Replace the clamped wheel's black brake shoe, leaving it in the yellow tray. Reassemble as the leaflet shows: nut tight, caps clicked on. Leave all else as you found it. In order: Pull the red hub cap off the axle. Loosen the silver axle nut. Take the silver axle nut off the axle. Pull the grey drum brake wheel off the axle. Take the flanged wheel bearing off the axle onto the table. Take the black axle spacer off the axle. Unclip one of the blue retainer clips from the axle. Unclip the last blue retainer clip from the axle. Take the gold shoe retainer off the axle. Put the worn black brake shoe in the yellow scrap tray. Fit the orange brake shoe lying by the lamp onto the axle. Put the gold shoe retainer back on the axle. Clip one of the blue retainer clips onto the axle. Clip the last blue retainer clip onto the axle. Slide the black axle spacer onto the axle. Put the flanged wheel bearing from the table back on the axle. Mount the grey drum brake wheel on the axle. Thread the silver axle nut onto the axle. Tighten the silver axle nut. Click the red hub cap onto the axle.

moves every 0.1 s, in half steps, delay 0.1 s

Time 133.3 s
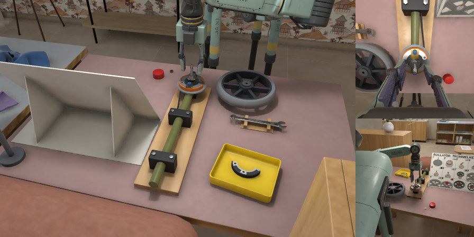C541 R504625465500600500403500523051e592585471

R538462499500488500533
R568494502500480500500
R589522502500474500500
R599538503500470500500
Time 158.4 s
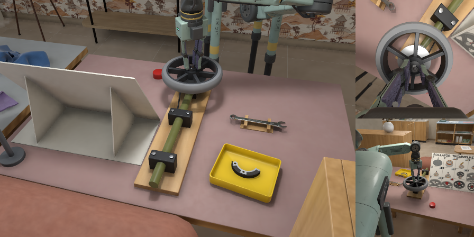C541 R504625465500600500412500453022e592579474

R499500498500388500500e500508496
R499500498500386500500e500498500
R499502498500386500500e500502500
R500500500500384500500e500502500
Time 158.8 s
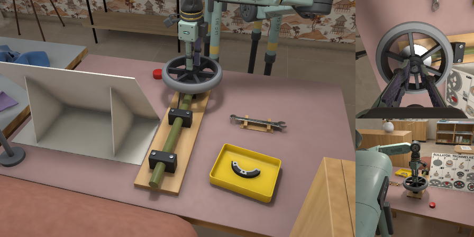C541 R504625465500600500485500401022e592579474

R500500500500388500500e501504497
R502500499500388500500e503498501
R502500499500388500500e501498502
R502500499500386500500e501498502
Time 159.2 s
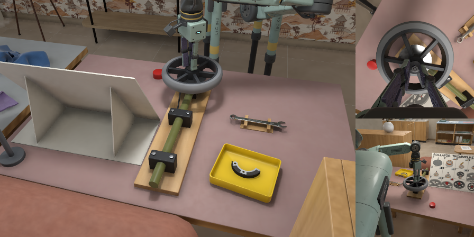C541 R504625465500600500563500423022e593579474

R500500500500388500500e500500500
R500500500500386500500e498506497
R500500500500388500500e500500500
R500500500500386500500e500500500
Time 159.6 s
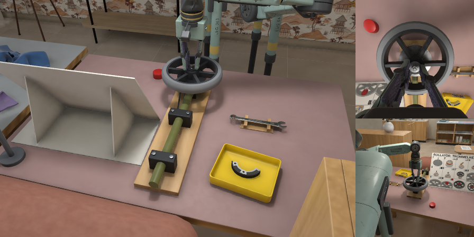C541 R504625465500600500599500483022e593579474

R503500501500386500500e502494503
R501500502500390500500e500500500
R500500500500396500500e501498502
R500500500500416500500
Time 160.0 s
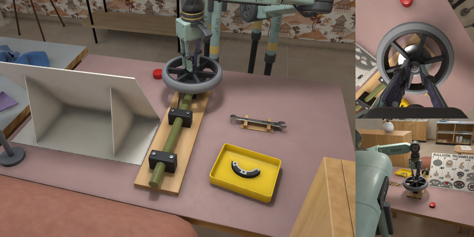C541 R504625465500600500572500569022e593579474

R502500499500442500478
R500498500500472500500
hold
hold
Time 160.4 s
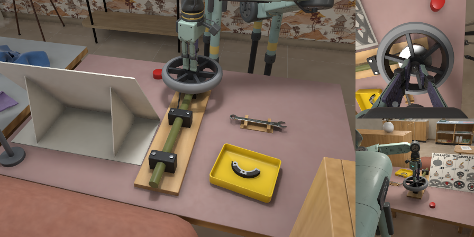C541 R504625465500600500544500590015e593576476

hold
hold
hold
hold
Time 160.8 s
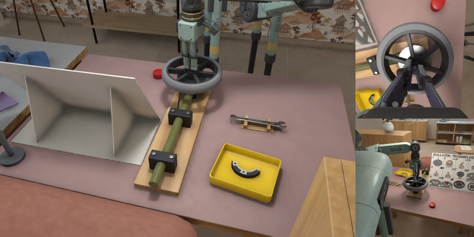C541 R504625465500600500544500590013e593576476

hold
hold
R500500500500526500500
R500500500500570500500e496532483
